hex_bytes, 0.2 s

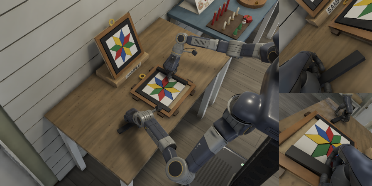R 195 1214 1029, 5 100 -5, -60 -1 -80, 11, tips 16 28 107, 18 64 108, 6 45 65, -10 42 58, -22 41 52. L -30 1236 721, 0 100 0, 57 0 -82, 19, tips 16 -23 107, 17 -71 107, 6 -44 74, -10 -40 66, -21 -39 59. Base. Camera 1243, 0 80 60, 100 0 0

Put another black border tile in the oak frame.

8018037CA800800800FFF800800800800800800800800800800800800800800800800800800800800800CAC800800800800800800800800800800800800800800800800800800
